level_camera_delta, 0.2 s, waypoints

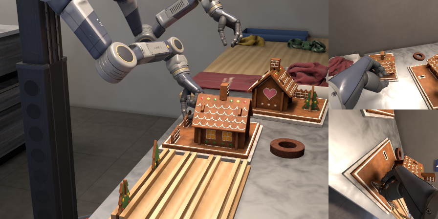R 80 504 1375, -25 87 -42, 95 14 -29, 2, tips 15 37 124, 21 55 123, 4 54 121, -10 40 66, -21 39 59. L 243 307 1640, -7 87 -50, -99 1 15, 12, tips 15 -33 124, 21 -60 125, 4 -61 125, -12 -61 121, -27 -63 109. Base. Camera 559, 0 33 94, 100 0 0

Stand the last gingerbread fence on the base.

R499507500500500500498t502513496i500495498m501494497r500500499l500500499 L501501500500500500501t500500500i500500500r500500501 B500500500
